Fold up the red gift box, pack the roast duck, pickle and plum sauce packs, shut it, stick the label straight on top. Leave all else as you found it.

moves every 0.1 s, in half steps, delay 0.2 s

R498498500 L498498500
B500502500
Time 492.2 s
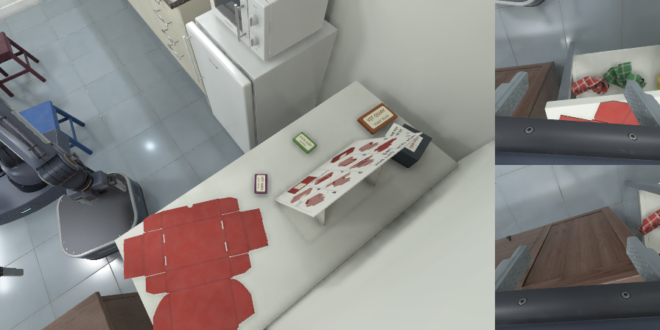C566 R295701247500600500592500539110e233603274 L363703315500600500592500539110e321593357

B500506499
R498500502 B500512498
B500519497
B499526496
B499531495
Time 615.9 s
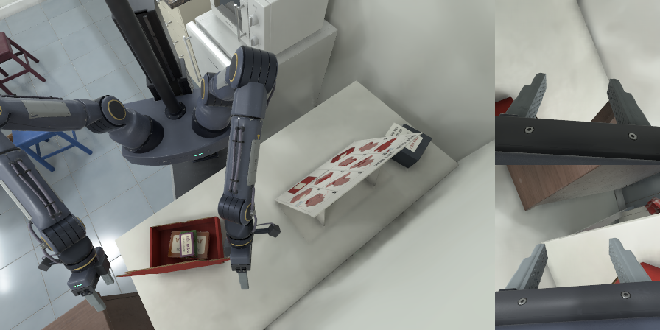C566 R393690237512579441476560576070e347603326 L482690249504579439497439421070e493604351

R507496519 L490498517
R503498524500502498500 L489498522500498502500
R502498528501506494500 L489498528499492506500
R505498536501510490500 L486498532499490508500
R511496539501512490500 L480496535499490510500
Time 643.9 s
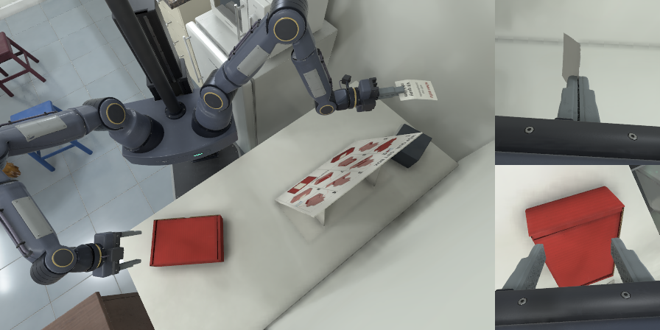C566 R402697271539588526498472596075e336618315 L607658379598479500479402500000e515600393

L428474410499512496500
L426478411500516498500
L425480415500518500500
L425482415500518500500e486492502
L421484419500518500500
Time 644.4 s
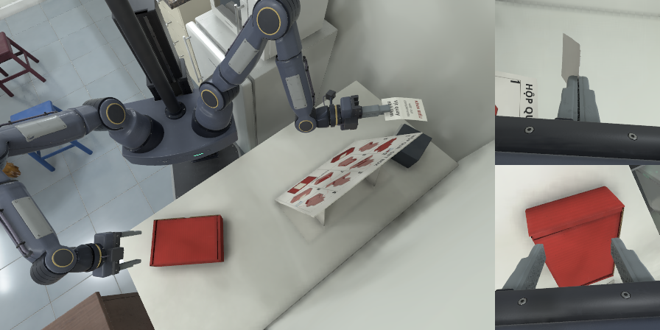C566 R402697271539588526498472596075e336618315 L588651355597477490477403502000e508596392

L419486422500520502500
L413486422500522502500
L410488425500522502500
L410488431500522502500
L407490433500524502500
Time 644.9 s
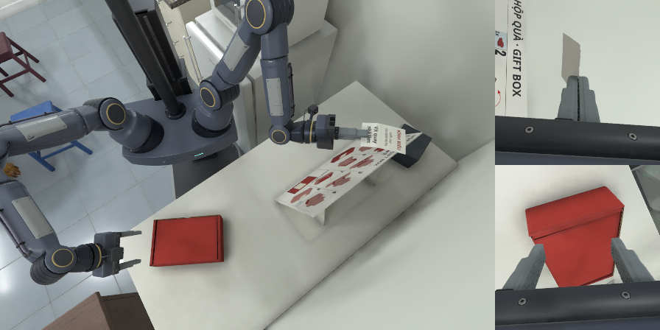C566 R402697271539588526498472596075e336618315 L566647332594478473479402506000e504594391

L401494436501526504500
L397496437502526504500
L398500441502526504500
L396504445503526506500
L397508451503526506500e502508469
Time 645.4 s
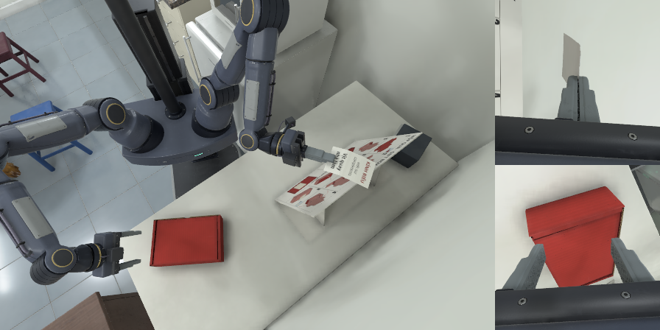C566 R402697272539588526498472596075e336618315 L540646314586482452484402509000e502594386

L393512451505528505500e505510463
L393520455507528505500
L392526457507530507500
L392532459507530507500
L394538463509530507500
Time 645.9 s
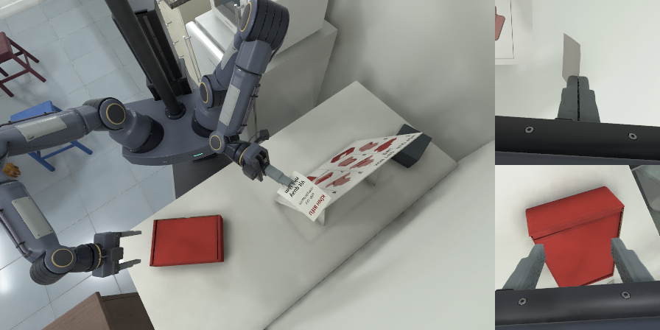C566 R402697271539588526498472596075e336618315 L511650300572489431492401507000e502596376

L397544467511528509500
L395548469511528509500e489528431
L398552473511528509500e487534429
L396558477513528508500e479534430
L397558481515528506500e473534433
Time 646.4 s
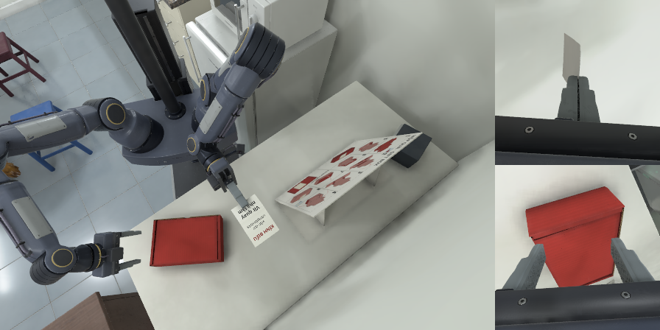C566 R402697271539588526498472596075e336618315 L482661290552501414500400499000e499602358

L399560485515526506500e470536435
L400562491515526506500e466540438
L399564495515526504500e462538440
L401562499515526504500e461540447
L400566503517526504500e457542449
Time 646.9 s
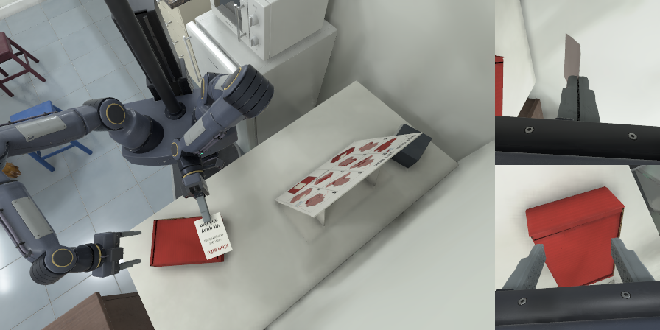C566 R402698271539588526498472596075e336618315 L455678285529516406505401485000e490612340

L402566508519526504500e456542455
L407560514516524502500e456540459
L443536511510514501500
L480512505
L500500502
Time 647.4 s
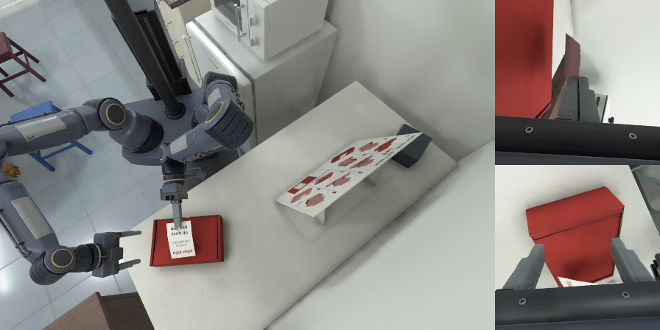C566 R402697271539588526498472596075e335618315 L429695286507530405502405470000e478622329

L502498502500502500500
hold
hold
hold
hold
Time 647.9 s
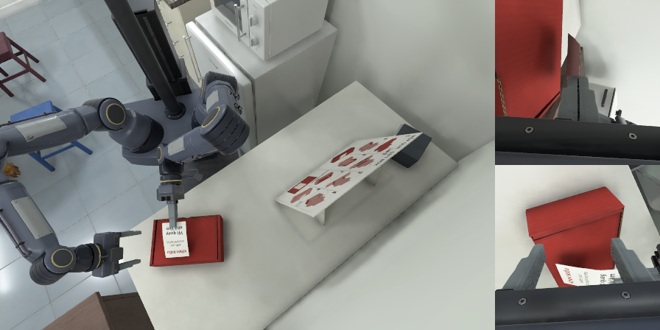C566 R402697271539588526498472596075e335618315 L428696286506531405502405469000e479622329

L502500504
L504500503
hold
hold
hold
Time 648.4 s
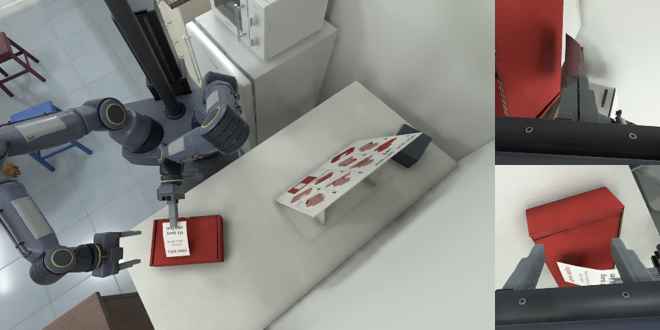C566 R402697271539588526498472596075e335618315 L429696286506531405502405469000e479622329

L501516504
L501532504
L500532502
L500524502
L501522506
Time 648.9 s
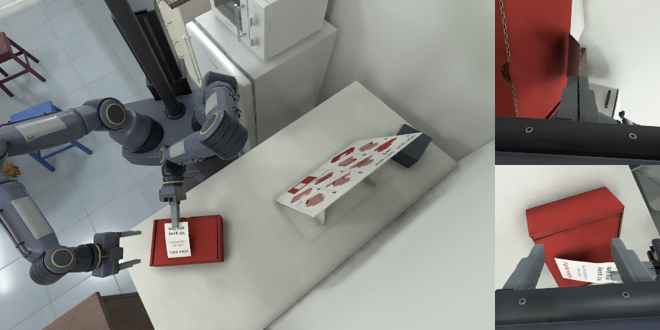C566 R402697271539588526498472596075e335618315 L429701286506531405502405469000e477626326

L499522510e492528485
L499522510
L501520508500498500513
L501512506
L501502504
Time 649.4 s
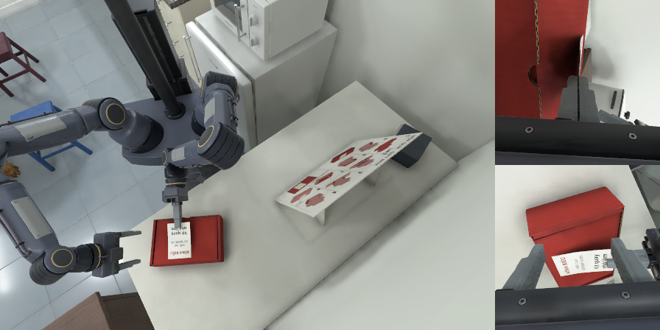C566 R402697271539588526498472596075e335618315 L428707288507531405502405469000e474632322

hold
hold
hold
L501498506
L501496524
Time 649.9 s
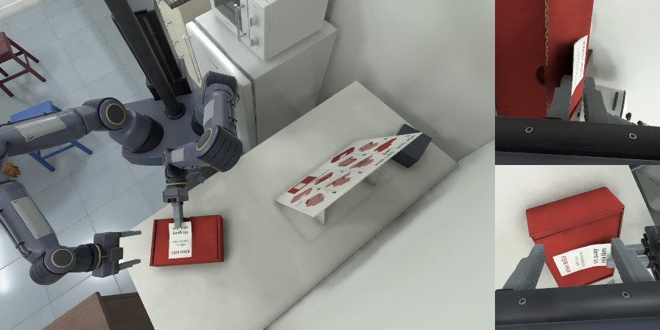C566 R402697271539588526498472596075e335618315 L428708288507531405502405469013e474633322

L499490542500500502540
L497470541500500502540e499484508
L500450518504500499540e521460524
L504452471512500500540e553442540
L505462429520500501528e571444547
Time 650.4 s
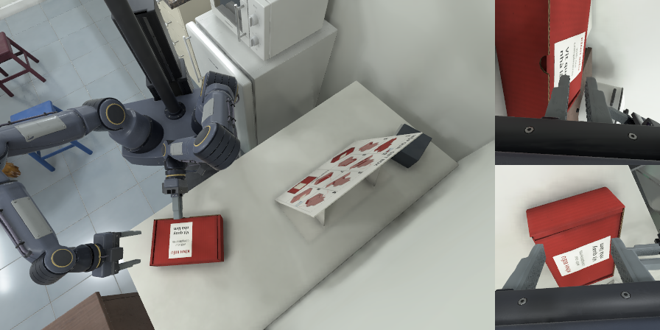C566 R402697271539588526498472596075e335618315 L428702295507533406502405468032e474629324

L506476408522500501500e564462540
L506484406516502502500e543482525
L507496400510502501500e527502507
L508504404e513520490
L505506443500500500500
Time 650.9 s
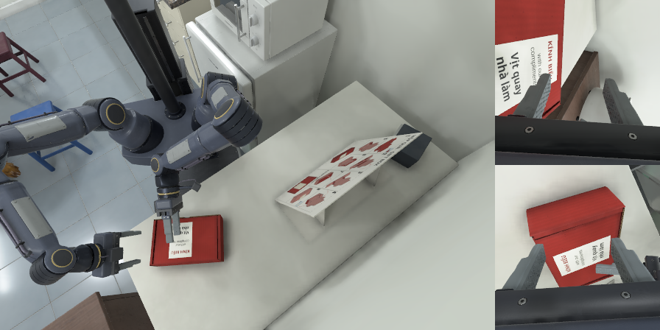C566 R402697271539588526498472596075e335618315 L430696271506547412503412453060e487620332

L502502484
hold
hold
L500528502
L501552504
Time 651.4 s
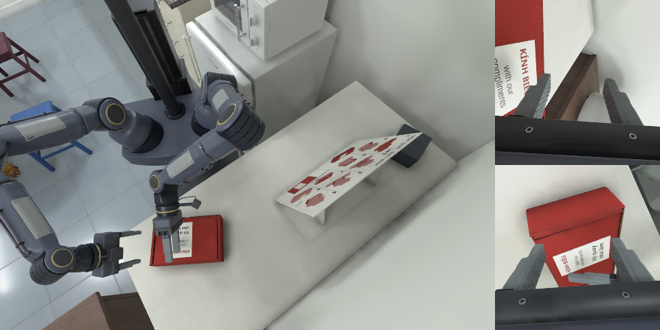C566 R402697272539588526498472596075e335618315 L430697264506547412503412453060e487622331

L501542504
L501510504
L501494508
L500484518e509490509
L497484543e507490509
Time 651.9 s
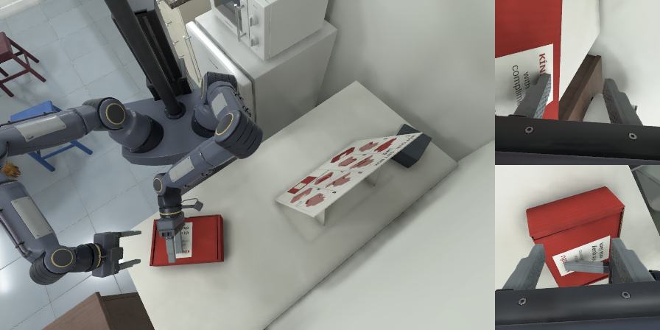C566 R402697271539588526498472596075e335618315 L430703264506546412503411454060e486626328

L497494559
L498508545
L500520518
L500516502
L500504502
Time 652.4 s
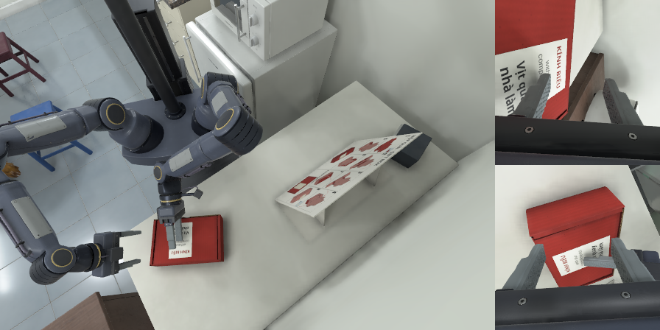C566 R402697271539588526498472596075e335618316 L430704274506547412503412453059e486626328

L501492506
L500482516
L497484541e503488508
L497494559
L499510542
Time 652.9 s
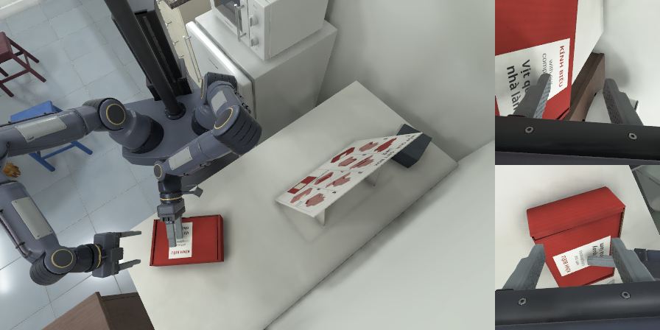C566 R402697271539588526498472596075e335618316 L429702278506547412503412453060e485624330

L500520518
L501516504
L500498502500500500540
L501458506500500500540e515470522
L500414514500500500540e524438549
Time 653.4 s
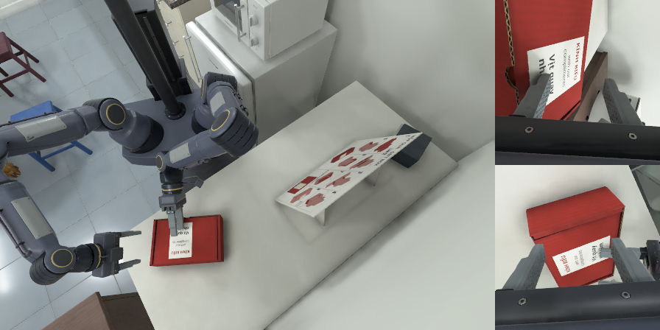C566 R402697271539588526498472596075e336618316 L429704283506547412503412453060e484625329

L499394526500500500540e525422567
L498394534500500500540e522424576
L499396536500500500532e523430582
L499402536e521438582
L499440524
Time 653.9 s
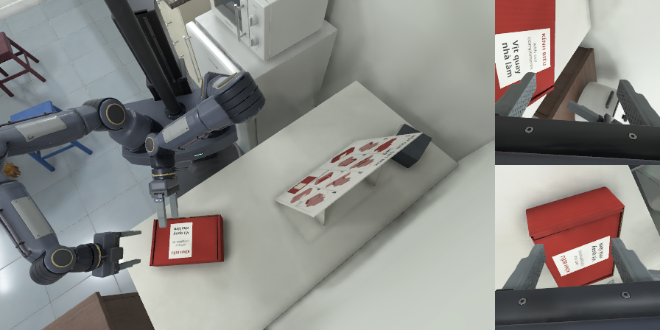C566 R402697271539588527498472596075e335618315 L428678290506547412503412453107e489606347

hold
hold
hold
hold
hold
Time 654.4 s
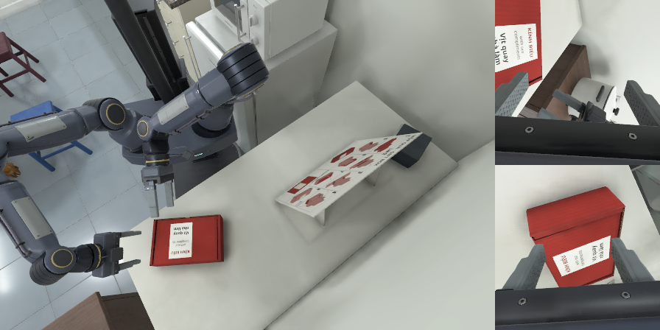C566 R402697271539588526498472596075e336618315 L428671292506547412503412453110e490602353

hold
hold
hold
hold
hold
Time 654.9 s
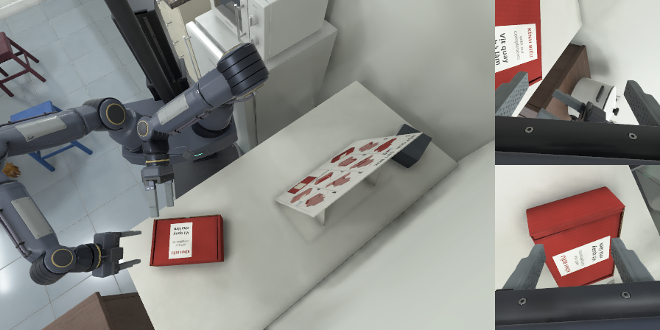C566 R402697271539588526498472596075e335618315 L428671292506547412503412453110e490602353

hold
hold
hold
hold
hold
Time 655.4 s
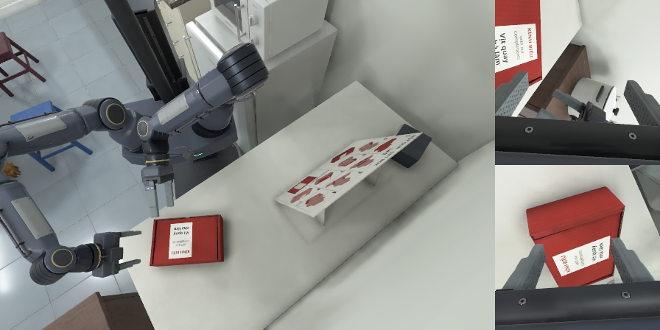C566 R402697271539588526498472596075e335618315 L428671292506547412503412453110e490602353

done
